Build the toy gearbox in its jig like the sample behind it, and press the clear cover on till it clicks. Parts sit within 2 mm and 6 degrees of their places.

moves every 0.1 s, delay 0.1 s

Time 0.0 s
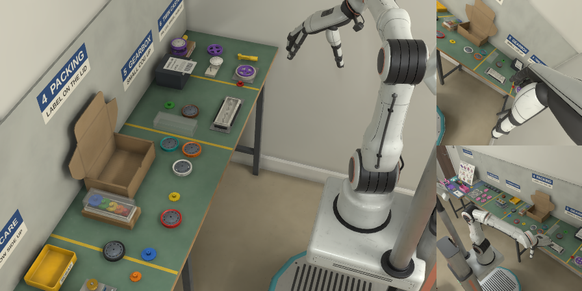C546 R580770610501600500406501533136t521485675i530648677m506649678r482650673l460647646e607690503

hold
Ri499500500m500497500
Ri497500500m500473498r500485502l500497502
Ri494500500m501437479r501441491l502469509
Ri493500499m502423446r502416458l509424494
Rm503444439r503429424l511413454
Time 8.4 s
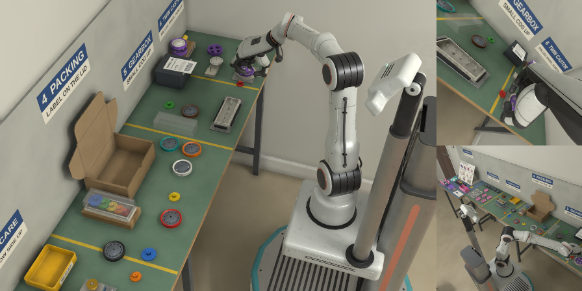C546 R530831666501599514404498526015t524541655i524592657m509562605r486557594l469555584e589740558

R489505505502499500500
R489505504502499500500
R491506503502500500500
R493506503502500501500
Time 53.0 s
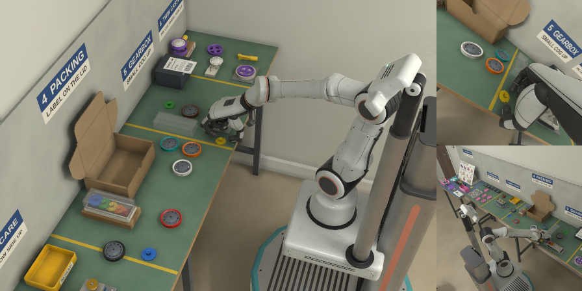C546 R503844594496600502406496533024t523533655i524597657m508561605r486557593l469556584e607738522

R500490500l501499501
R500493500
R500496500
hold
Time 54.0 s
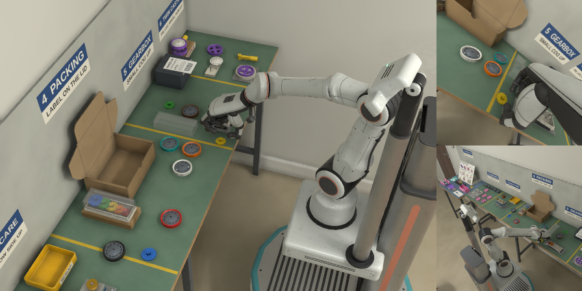C546 R503841593496600502406496533019t524538654i524595656m508561604r486557593l470555584e609738521

R499501495t500500501i500501501m500500502r500500501l500500501
R499501497
R499503498
R500504499t500499500
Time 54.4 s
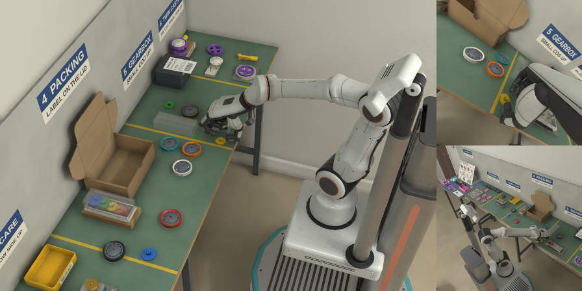C546 R503842591496600502406496533018t524539655i524595657m508561605r486557593l469555584e609738521

R500505500
R500505500
R500505500
R500505500
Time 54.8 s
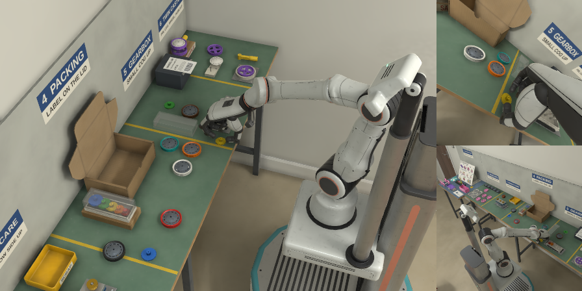C546 R502844591496600502406496533019t524538655i524596657m508561605r486557594l469555584e608738522

R500505500
R501505500
R501505500
R500499500
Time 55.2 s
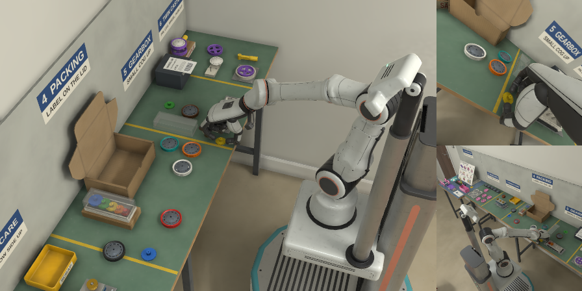C546 R502846591496600502406496533019t524538654i524596657m508561605r486557594l469555584e608738522

hold
hold
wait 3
R501499500t500505500i500495500
hold
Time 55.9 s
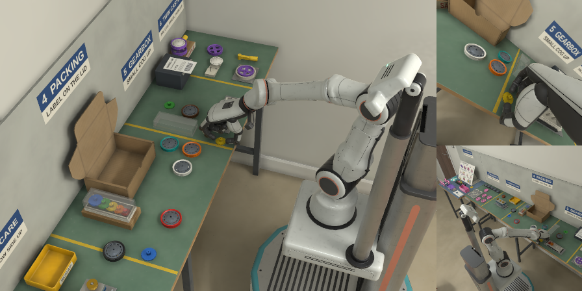C546 R502845591496600502406496533019t524538654i524596657m508561605r486557594l469555584e608738522

R500499500i500494499
R500499500i501494499
Ri501494500
Rt500499499i500498499m500501500
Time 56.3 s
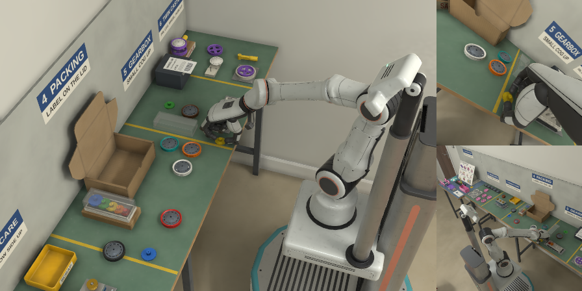C546 R502845591496600502406496533013t524542655i525590657m509561605r486557594l469555584e608738522

Rt501504498i501495497m500500496r500500497l501501497
Rt501509496i501492495m500500495r500500496l501501496
R500499500t501510496r500500496
R500494500t502512496i502489496m500500495r500500496l501501496
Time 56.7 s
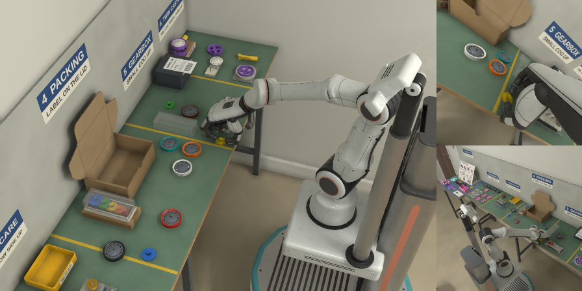C546 R502845591496600502406496533013t524541654i525589656m509561601r486557590l470556581e608738522

R501488502t501512496m500500496r500500496
R503484513m500500496r500501496l501501497
R505483527m500500496r500501496l500501497
R506483539t501511496m500500496r500501496l500501497
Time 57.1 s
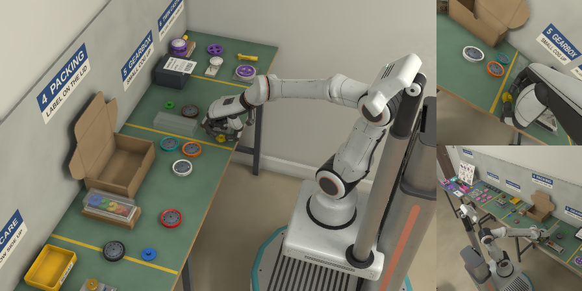C546 R504839596496600502406496533013t524541655i525590657m509561596r486558585l470558577e607738521

R508484545499501500500m501500496r499501496l500501497
R508486547m501501496r499501496l500501497
R508488546
R508493540501500500500m500502498r500502498
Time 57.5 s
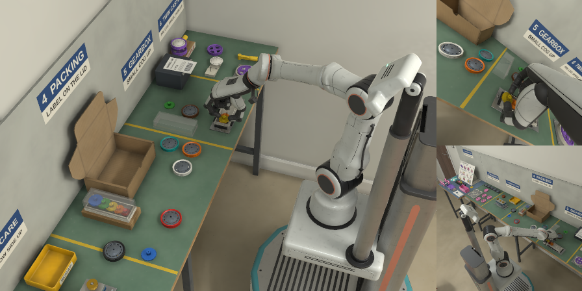C546 R506833613496600500406496534013t524541655i525590657m510562591r486559581l469559573e598737529

R506497532
R503503518
R501508506
hold
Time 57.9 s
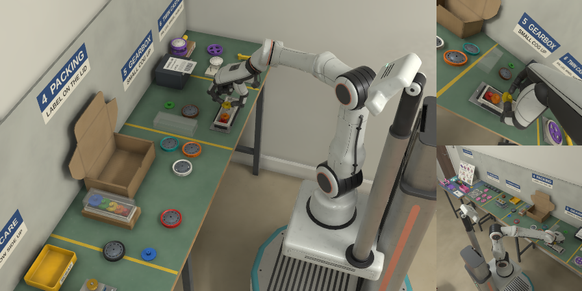C546 R508833625496600500406496533014t524541655i525590657m510564590r486560580l469559573e594737535

R500502499
hold
hold
R500501499
